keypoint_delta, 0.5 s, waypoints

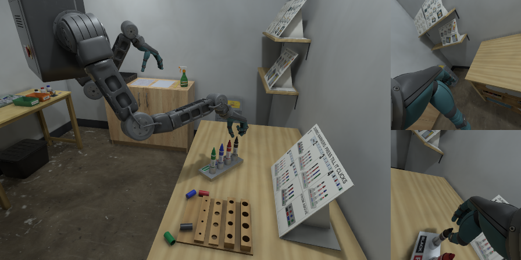R 210 496 965, 11 99 3, 93 -11 35, 28, tips 15 26 124, 24 68 125, 6 68 125, -10 40 66. L -230 249 1249, 0 100 0, -76 0 -65, 96, tips 15 12 123, 21 -106 124, 4 -106 125, -13 -107 122. Camera 669, 1 44 90, 100 -2 0

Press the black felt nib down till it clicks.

R500479500t500500500i500500500m500500500r500500500 L500500500500500500500500500
